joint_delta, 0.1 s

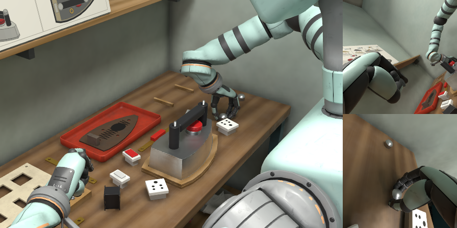R joints 99 73 -111 92 -127 111 -55, 483 -427 12, 0 0 -100, -55 -83 0, 21, tips 12 23 104, 20 56 105, 6 57 105. L joints 33 79 -35 125 14 24 47, 451 131 166, 33 -78 -53, -20 49 -85, 0, tips 18 -37 67, 15 -39 104, 5 -37 62. Torso joints 173. Base. Camera -43 596 650, 50 -72 -49, -82 -58 3

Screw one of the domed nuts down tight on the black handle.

R499500500500501499500480t502515496i499492498m499492498 L500500501501500500500500t500500500i500499501m500500500 B500500500
